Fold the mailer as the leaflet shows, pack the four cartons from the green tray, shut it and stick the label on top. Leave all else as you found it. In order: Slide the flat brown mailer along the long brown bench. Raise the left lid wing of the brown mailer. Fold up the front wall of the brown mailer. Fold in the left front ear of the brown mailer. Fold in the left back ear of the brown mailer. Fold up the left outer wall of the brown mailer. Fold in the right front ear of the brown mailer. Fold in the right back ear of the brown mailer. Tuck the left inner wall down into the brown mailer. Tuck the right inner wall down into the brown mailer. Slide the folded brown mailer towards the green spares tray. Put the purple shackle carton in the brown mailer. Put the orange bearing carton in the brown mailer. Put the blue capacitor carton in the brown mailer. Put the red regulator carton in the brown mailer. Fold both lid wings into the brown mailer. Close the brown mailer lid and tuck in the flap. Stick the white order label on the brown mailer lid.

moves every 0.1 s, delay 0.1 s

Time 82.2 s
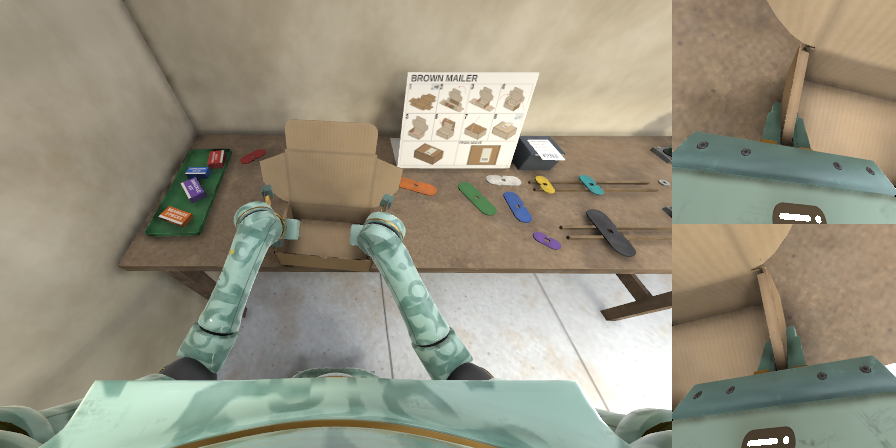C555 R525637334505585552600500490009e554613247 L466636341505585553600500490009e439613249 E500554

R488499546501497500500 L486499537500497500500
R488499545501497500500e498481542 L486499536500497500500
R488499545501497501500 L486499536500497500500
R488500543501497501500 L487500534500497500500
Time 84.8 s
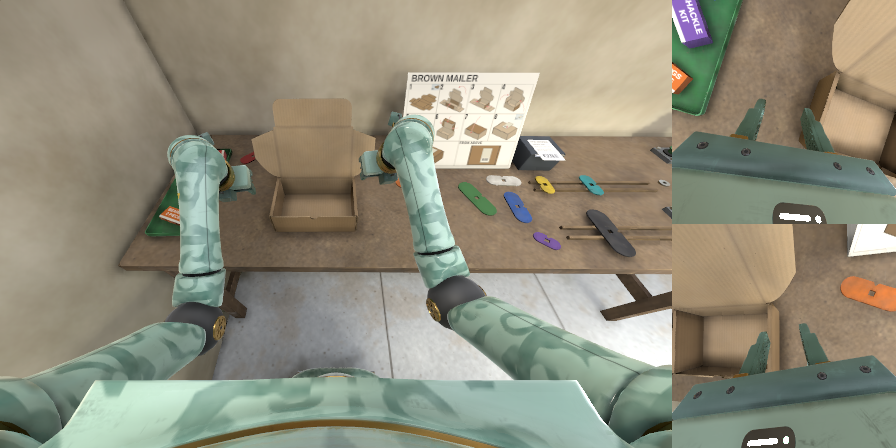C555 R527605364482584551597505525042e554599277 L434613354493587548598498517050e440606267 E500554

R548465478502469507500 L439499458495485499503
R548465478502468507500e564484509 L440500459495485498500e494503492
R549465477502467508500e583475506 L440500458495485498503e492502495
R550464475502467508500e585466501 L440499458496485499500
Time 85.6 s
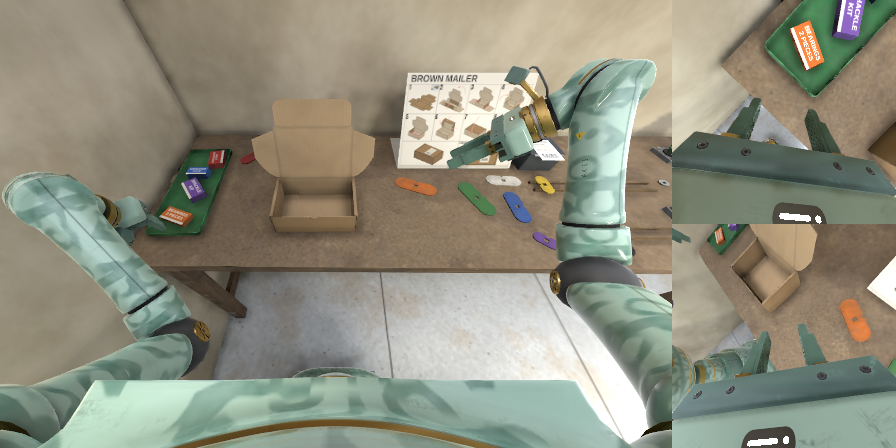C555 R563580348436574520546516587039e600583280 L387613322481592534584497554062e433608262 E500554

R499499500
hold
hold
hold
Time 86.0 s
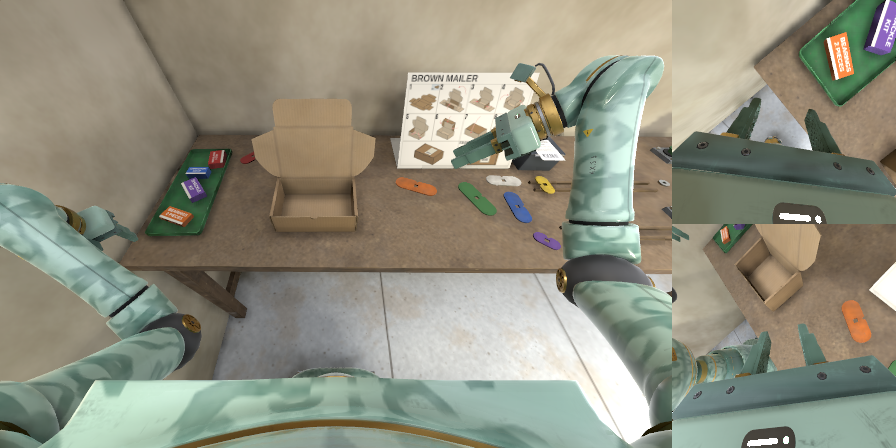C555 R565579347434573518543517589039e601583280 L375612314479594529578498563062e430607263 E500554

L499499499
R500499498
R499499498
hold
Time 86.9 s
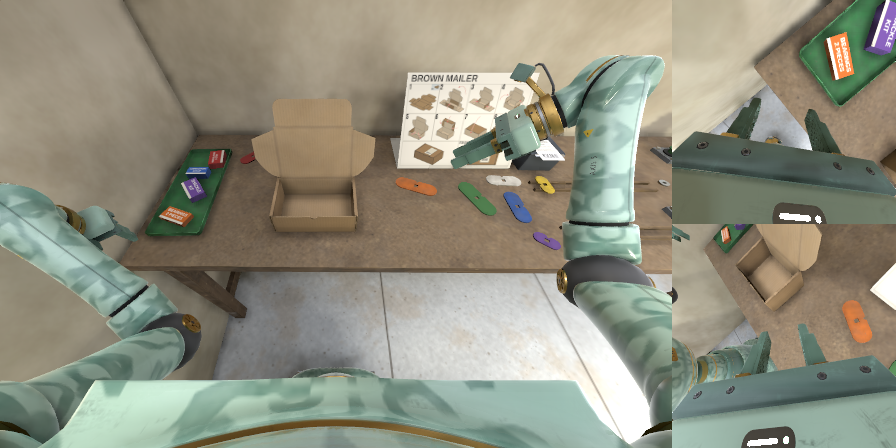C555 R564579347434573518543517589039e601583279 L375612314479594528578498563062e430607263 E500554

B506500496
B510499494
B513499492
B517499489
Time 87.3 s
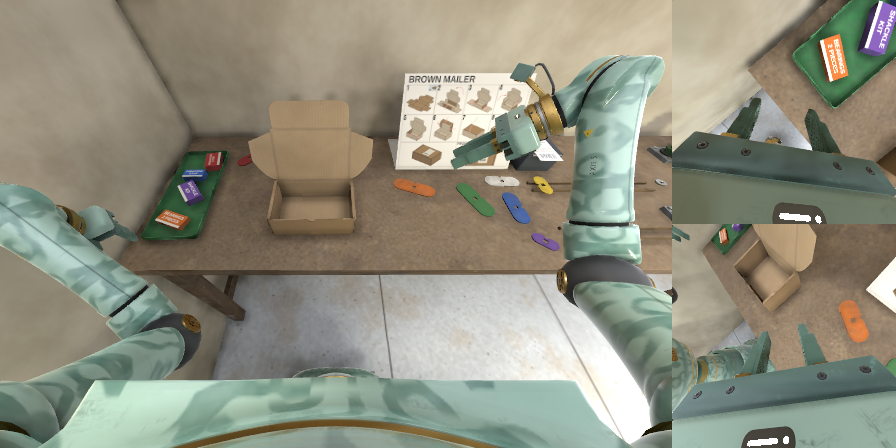C555 R564578347434573518543517589039e601583279 L375612314479594529578498563062e430607262 E500554

B520499487
B522499486
B524499485
B526498484
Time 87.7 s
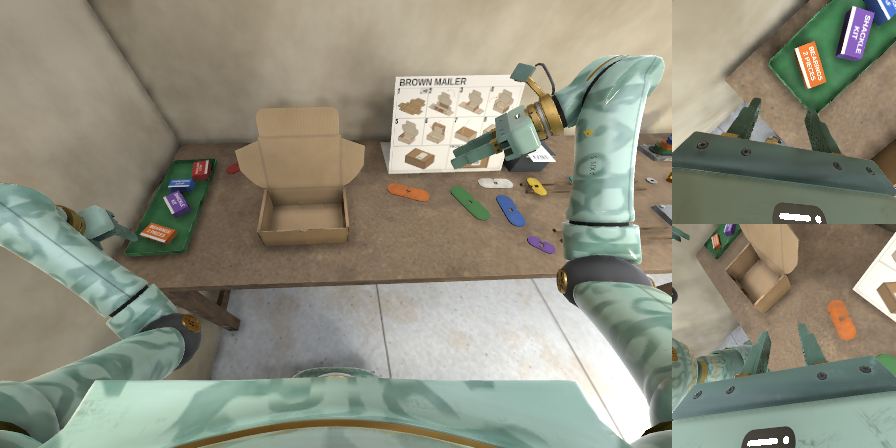C555 R564579347434573518543517589039e601583279 L375612313479594529578498563062e430607263 E500554

B527498483
B528498482
B529498482
R500499499 B529498482
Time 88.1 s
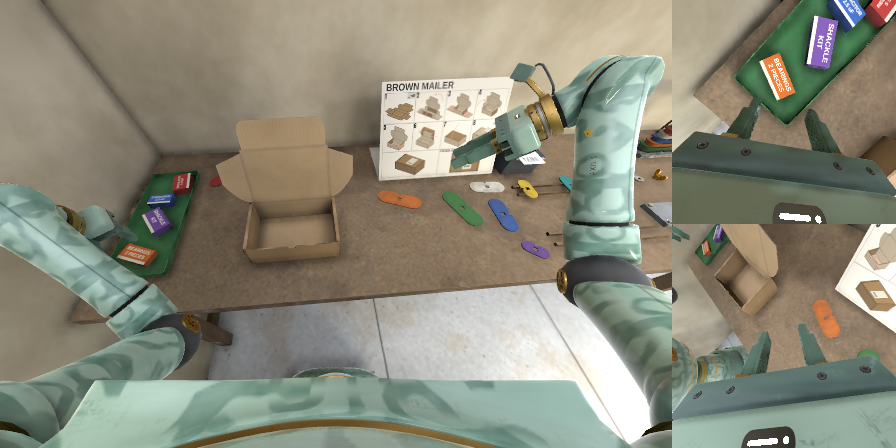C555 R564578347434573518543517589039e601583279 L375612314479594528578498563062e430607261 E500554

B528498482
B527498482
B526498483
B525499485
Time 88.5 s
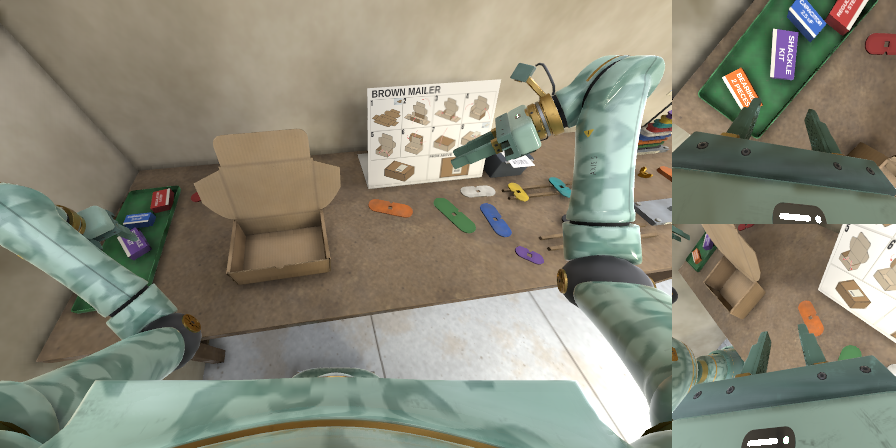C555 R564578347434573518543517589039e601583279 L375612313479594528578498563062e430607261 E500554

B523499486
B520499487
B517499489
B514499491
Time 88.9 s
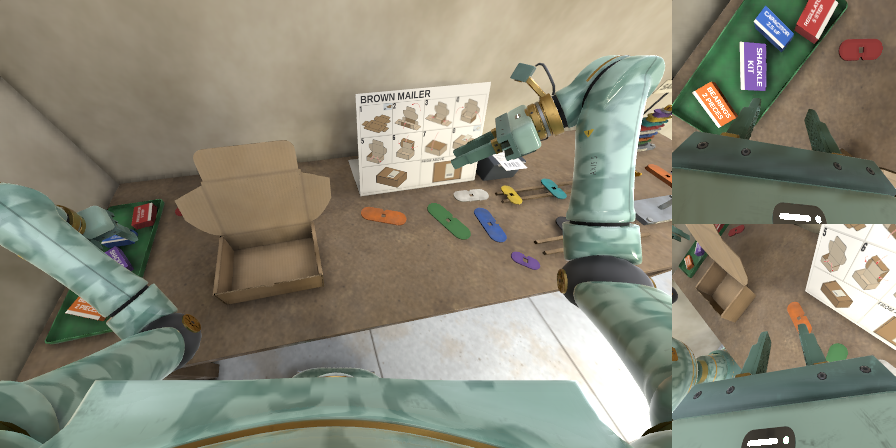C555 R565579347434573518543517589039e601583279 L375612313479594528578498563062e430607263 E500554

B510499493
B507499496
hold
hold
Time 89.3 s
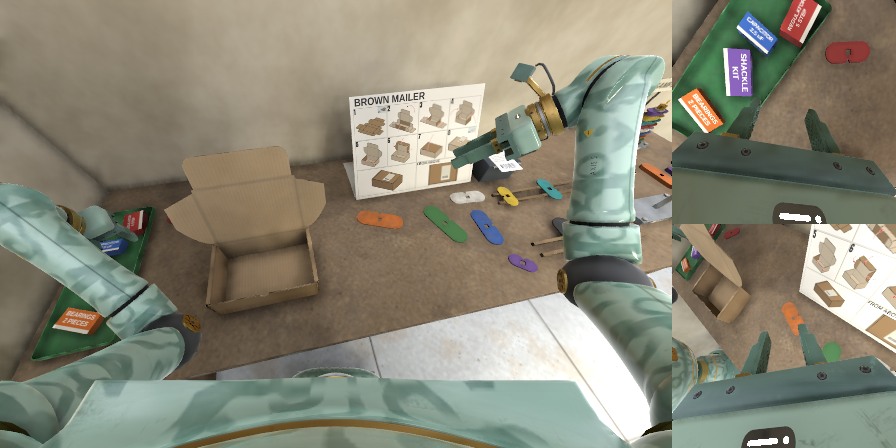C555 R564578347434573518543517589039e601583279 L375612314479594528578498563062e430607263 E500554

hold
hold
hold
L481506495499496500500
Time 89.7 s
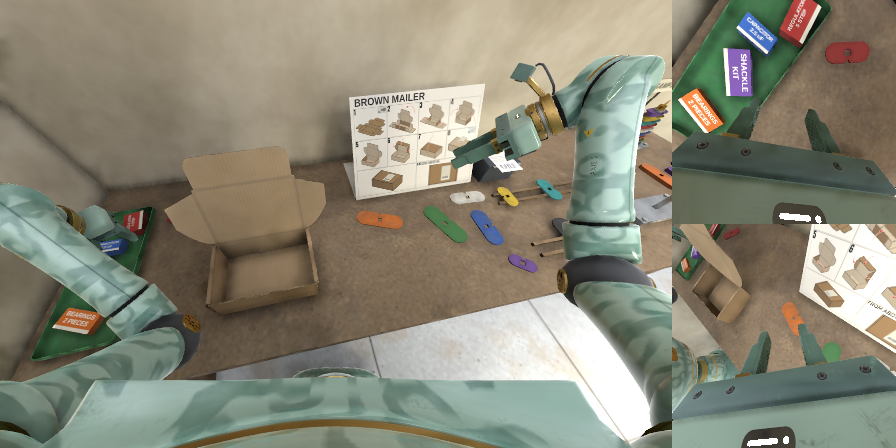C555 R564578347434573518543517589039e601583279 L375612314479594528578498563062e430607263 E500554

L462513490498493499500
L452517487498491498500
L453518488498490499500
L461525489498492500500
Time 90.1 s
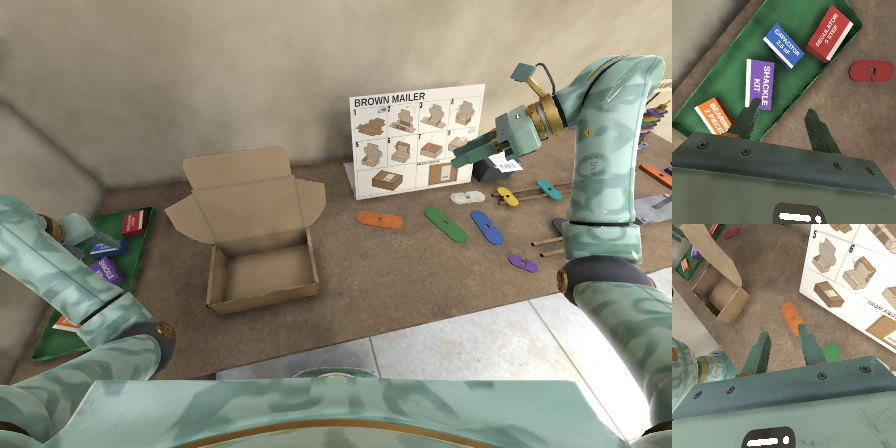C555 R565578347434573518543517589039e601583279 L363617311478595524573499569062e421606260 E500554

L471529492499495500500e474500473
L483521495
hold
hold
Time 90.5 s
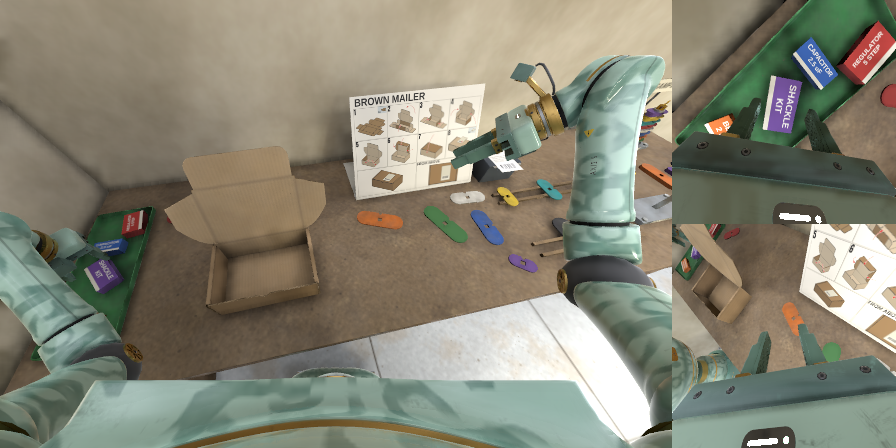C555 R565578347434573518543517589039e602583279 L350627307477595520567500575062e410606251 E500554

hold
L500500499
hold
L499500499
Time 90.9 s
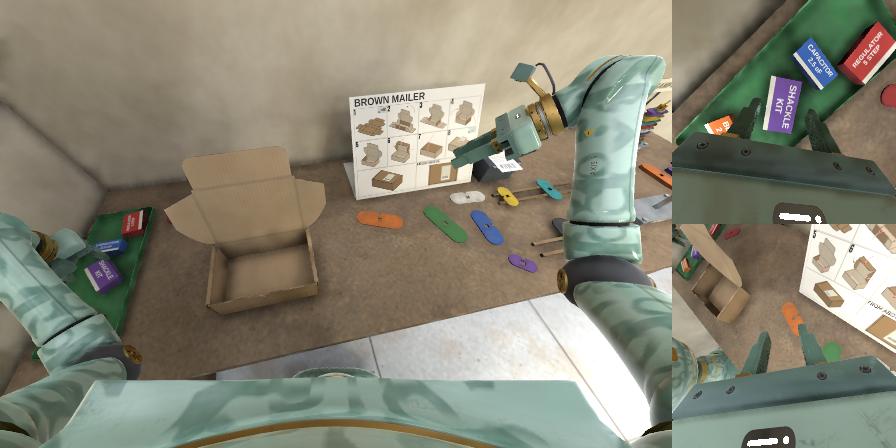C555 R564578347434573518543517589039e601583279 L350627307477595521567500575062e410606251 E500554

L499499499
hold
hold
hold
L499510502500498500500
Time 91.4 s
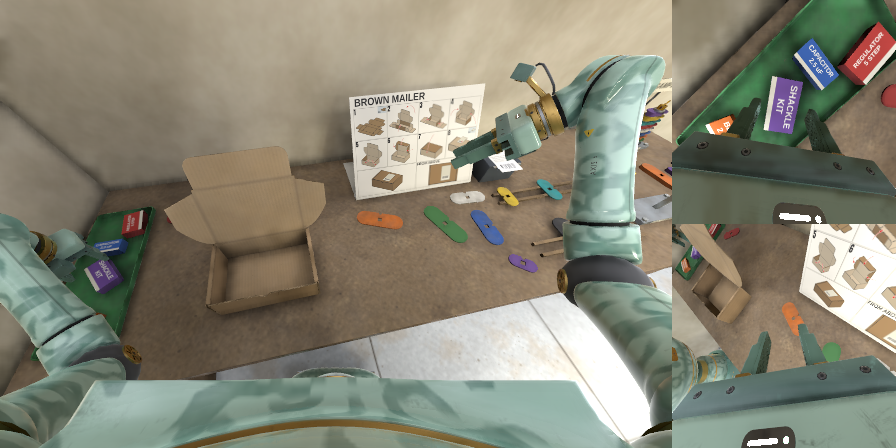C555 R564578347434573518543517589039e601583279 L350627307477595521567500575062e410606251 E500554

L498520504500498500496
L498524503
L499521501500499500496
L500517499
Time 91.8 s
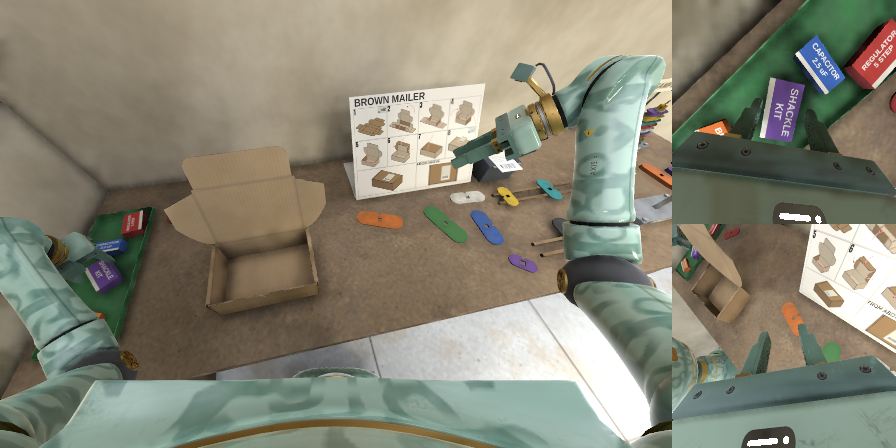C555 R564578347434573518543517589039e601583279 L349632308477595520565500576058e409606248 E500554

L501512500
hold
hold
L500500499
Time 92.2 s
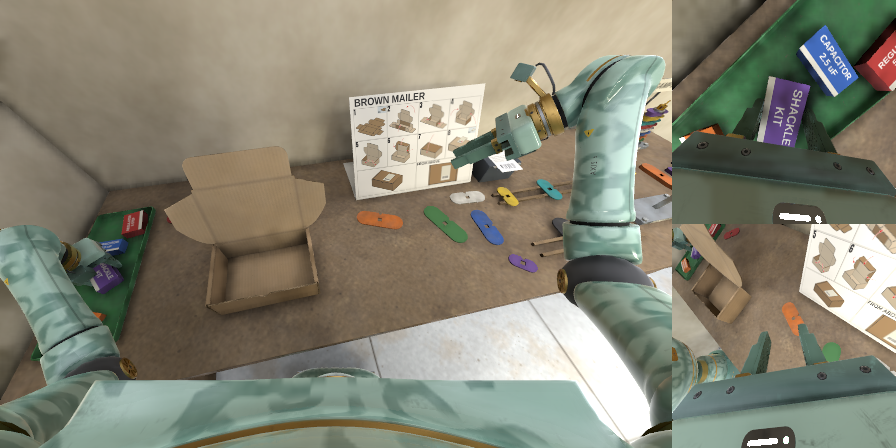C555 R564578347434573518543517589039e601583279 L349639308476595520565500576054e409607246 E500554

L500500499500500500496
hold
hold
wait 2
L500499500500500500496
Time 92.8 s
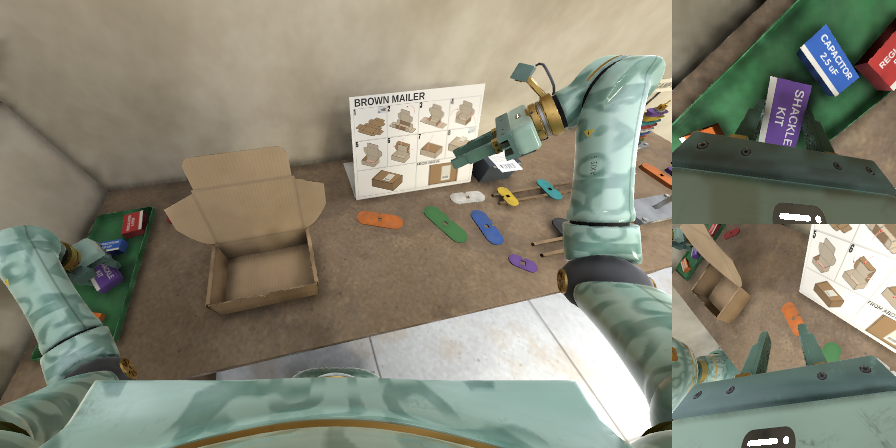C555 R564578347434573518543517589039e601583279 L349639308476595520565500576050e409607246 E500554

hold
L500499500500500500496
L500495499
L500489499
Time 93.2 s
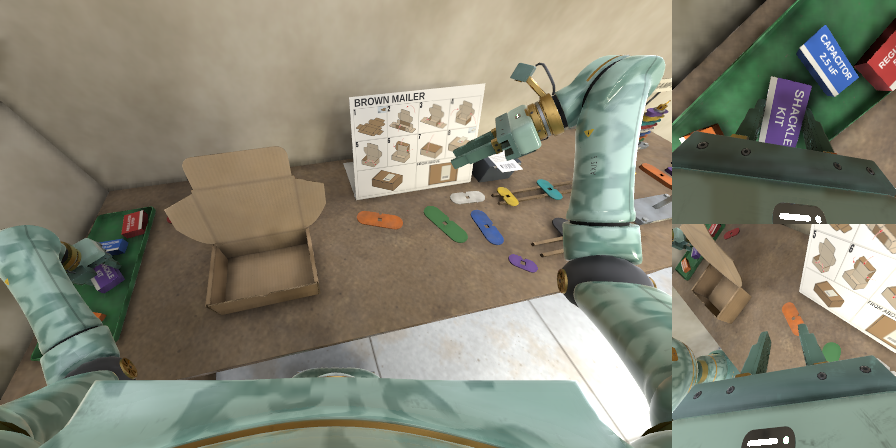C555 R564578347434573518543517589039e601583279 L349639308476595520565500576049e409607246 E500554

L500479500
L500469500
L500472500
L500484500
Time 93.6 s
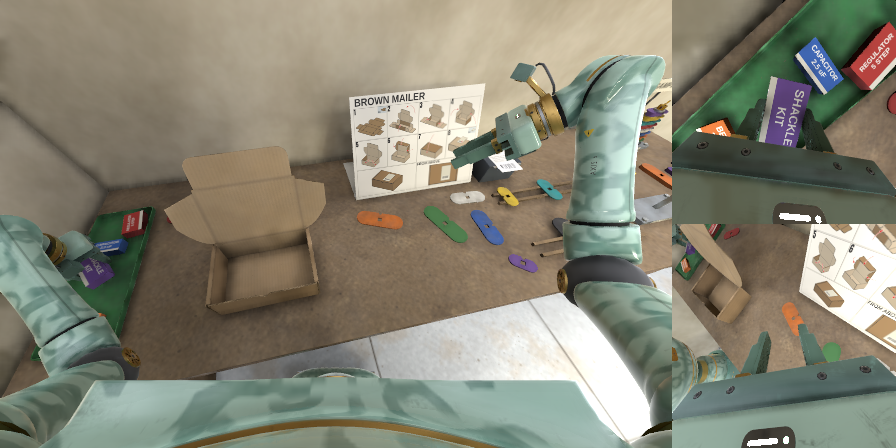C555 R564578347434573518543517589039e601583279 L349631308476595520565500576049e410606250 E500554

hold
hold
L500500499
Le491499489
L500499500e479496477
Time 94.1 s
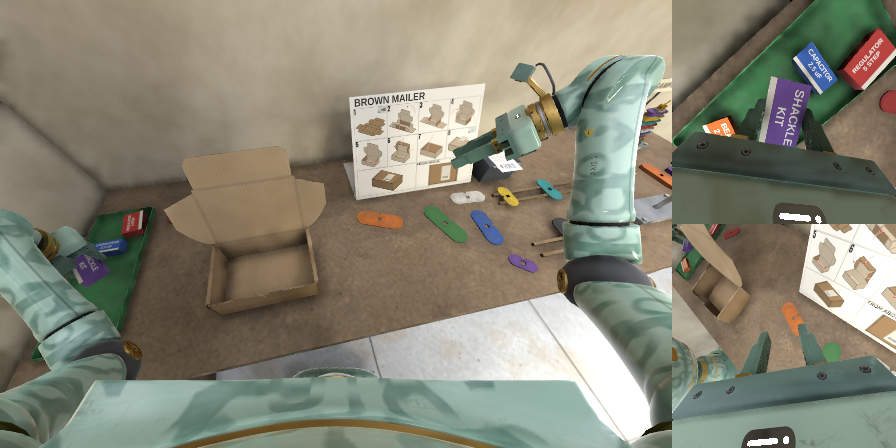C555 R564578347434573518543517589039e601583279 L349627308476595520565500576049e410605252 E500554

Le470492469
L499499499e466487467
Le464482468
Le463476470
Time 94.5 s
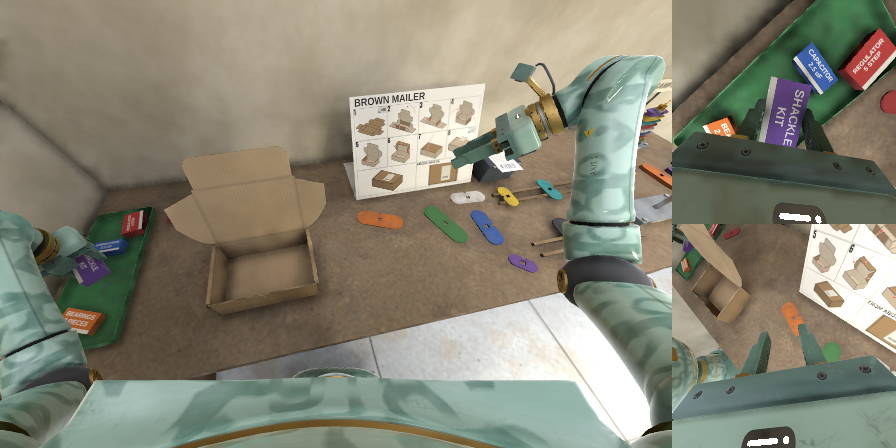C555 R564578347434573518543517589039e601583279 L349627308476595519564501576049e399602241 E500554

Le464471472
L500498500e465467476
Le466463480
Le468460484
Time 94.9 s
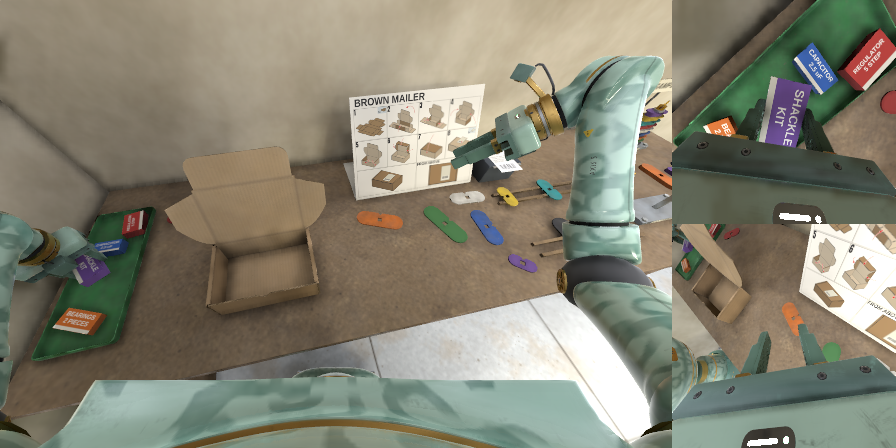C555 R564579347434573518543517589039e601583279 L349628308476595519565501576049e384591230 E500554

L509489498501502500500e475465486
L524474494501505500500e484475486
L542470491500511500500e493487484
L556480489500517500500
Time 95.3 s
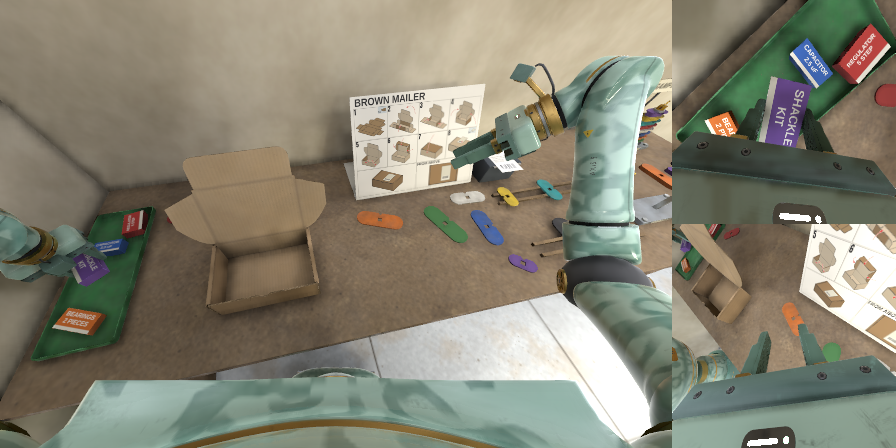C555 R565579347434573518543517589039e601583279 L352625308476595521566500575049e374577224 E500554

L563489487500520499500
L566493486500521499500
L567493488500520500500e500498496
L569494491500518500500e498498507
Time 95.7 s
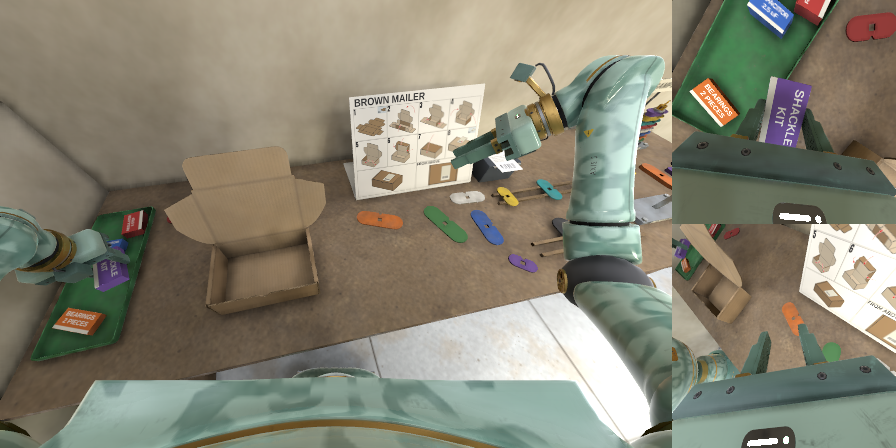C555 R564578347434573518543517589039e601583279 L378617302483595526584500554049e374576217 E500554

L569494498500515499500e495496523
L568496505500510499500e495498540
L567497511500507499500e505510553
L567497515500505499500e519526558
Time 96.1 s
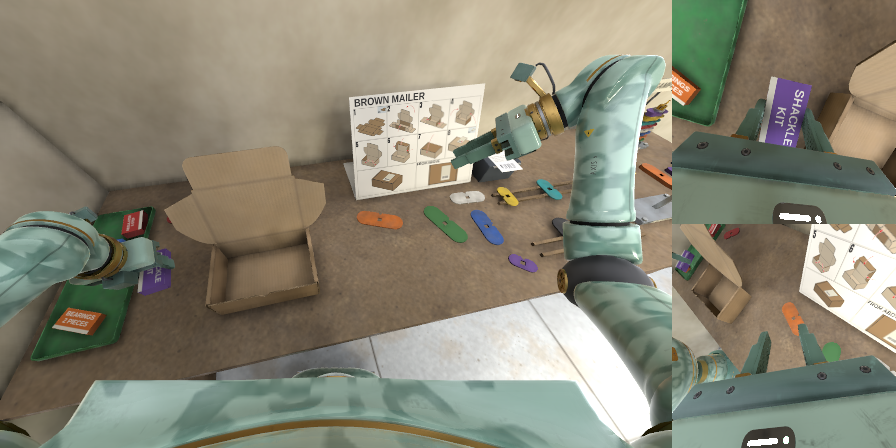C555 R564578347434573518543517589039e601582279 L406616301488595529593501536049e372575226 E500554

L567497517500505499500e532533560
L567497518501505499500e537527561
L568496518501506500500
L567496517501505500500e539505563
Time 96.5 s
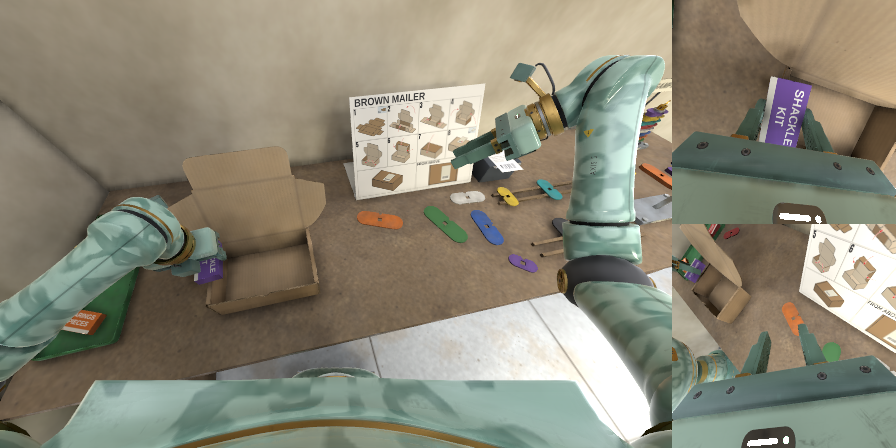C555 R564578347434573518543517589039e601583279 L433615307491595529595500530049e383586250 E500554

L565502517500505499500e538498556
L561510516500505499500e543505541
L548527514500504499500e541521514
L528547510e529530487
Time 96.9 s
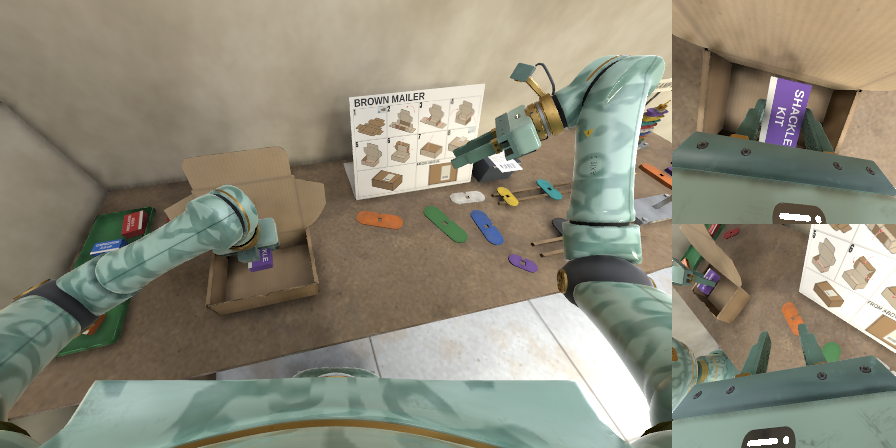C555 R564579347434573518543517589039e601583279 L460617314492595530597501523049e400588273 E500554

L512554506
L502546503e506519476
L499530502
L499513501
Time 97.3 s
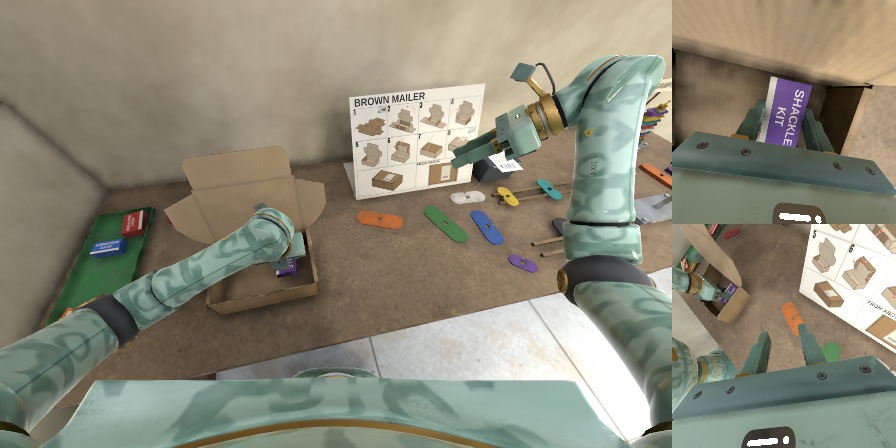C555 R564578347434573518543517589039e601583279 L467634317493595529598501522049e409598267 E500554

hold
L499500499
hold
L499501499
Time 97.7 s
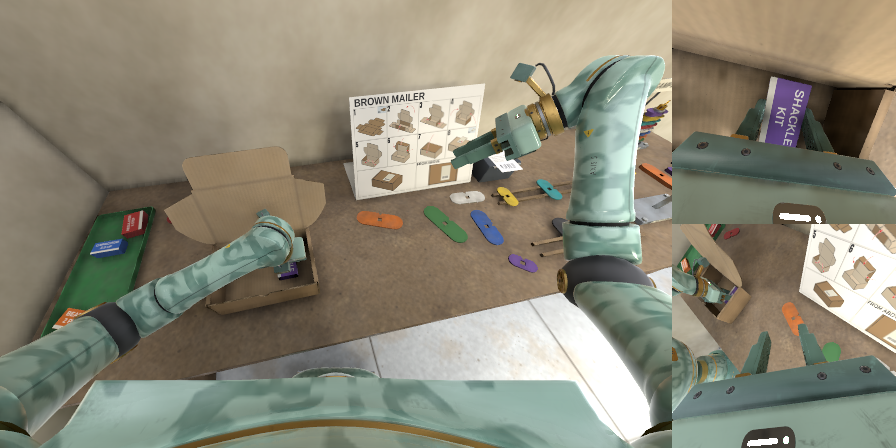C555 R564578347434573518543517589039e601583279 L467640318493595530598500522049e409599266 E500554

L499503500500500500516
hold
L500502500
hold
